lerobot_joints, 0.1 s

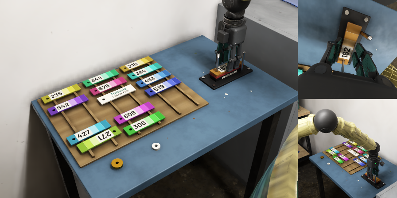R joints 137 58 -1 90 -56 -47 100, 646 -697 839, -1 1 -100, -98 21 1, 43. Torso joints 662. Base. Camera 133 187 1500, 55 -53 -64, -71 -70 -3
{"j1.pos": 137.0, "j2.pos": 57.9, "j3.pos": -0.7, "j4.pos": 89.6, "j5.pos": -56.3, "j6.pos": -46.9, "j7.pos": 100.3, "grip.pos": 38, "t1.pos": 662.0, "forward.pos": 0.0, "left.pos": 0.0, "turn_left.pos": 0.0}

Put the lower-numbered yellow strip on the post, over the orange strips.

{"j1.pos": 137.3, "j2.pos": 57.9, "j3.pos": -1.0, "j4.pos": 89.7, "j5.pos": -56.3, "j6.pos": -46.9, "j7.pos": 100.3, "grip.pos": 38, "t1.pos": 662.0, "forward.pos": 0.0, "left.pos": 0.0, "turn_left.pos": 0.0}
